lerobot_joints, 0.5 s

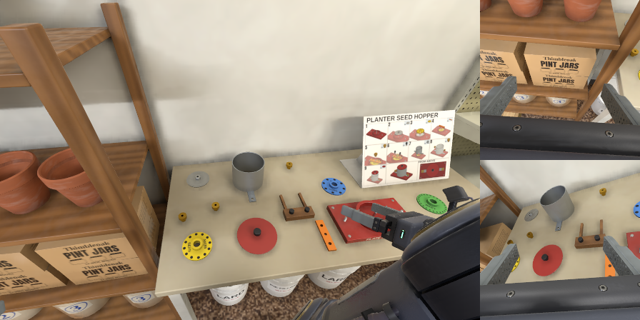R joints 72 -20 -23 126 58 83 76, 218 -428 1134, 90 12 -41, -4 -93 -36, 110. L joints 33 -31 -9 130 41 43 91, 328 341 1137, 80 -17 -57, -23 -97 -4, 110. Torso joints 524. Base. Camera 48 -35 1548, 70 -31 -64, -41 -91 0
{"right_j1.pos": 72.3, "right_j2.pos": -20.4, "right_j3.pos": -22.8, "right_j4.pos": 125.6, "right_j5.pos": 57.7, "right_j6.pos": 82.9, "right_j7.pos": 76.2, "right_grip.pos": 100, "left_j1.pos": 33.5, "left_j2.pos": -31.2, "left_j3.pos": -8.8, "left_j4.pos": 130.3, "left_j5.pos": 41.1, "left_j6.pos": 43.5, "left_j7.pos": 91.2, "left_grip.pos": 100, "t1.pos": 524.3, "forward.pos": 0.0, "left.pos": 0.0, "turn_left.pos": 0.0}

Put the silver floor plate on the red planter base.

{"right_j1.pos": 65.3, "right_j2.pos": -22.3, "right_j3.pos": -5.8, "right_j4.pos": 131.1, "right_j5.pos": 63.9, "right_j6.pos": 64.9, "right_j7.pos": 80.5, "right_grip.pos": 42, "left_j1.pos": 33.4, "left_j2.pos": -31.2, "left_j3.pos": -8.8, "left_j4.pos": 130.3, "left_j5.pos": 41.1, "left_j6.pos": 43.5, "left_j7.pos": 91.1, "left_grip.pos": 100, "t1.pos": 524.3, "forward.pos": -0.1, "left.pos": 0.1, "turn_left.pos": 0.0}
